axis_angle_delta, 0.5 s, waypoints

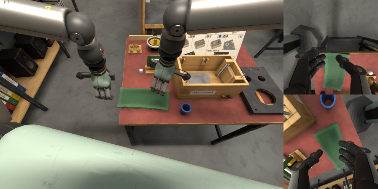R 469 6 941, 0 1 -100, -97 24 0, 43, tips 0 -31 145, 23 30 147, 0 30 147, -23 30 147. L 398 249 910, 0 1 -100, 99 16 0, 27, tips 0 23 145, 23 -21 147, 0 -22 147, -23 -21 147. Base. Camera 122 18 1403, 52 12 -85, 23 -97 0

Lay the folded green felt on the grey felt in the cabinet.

right position: 0.5 -0.9 -3.1; rotation: 0.00 0.00 -1.00 32.9; gripper: 4.3; thumb: 0.0 0.0 0.0; index: 0.0 0.0 0.0; middle: 0.0 0.0 0.0; ring: 0.0 0.0 0.0
left position: 0.0 0.0 0.0; thumb: 0.0 0.0 0.0; index: 0.0 0.1 0.0; middle: 0.0 0.0 0.0; ring: 0.0 0.0 0.0
base: 0.0 0.0 0.0
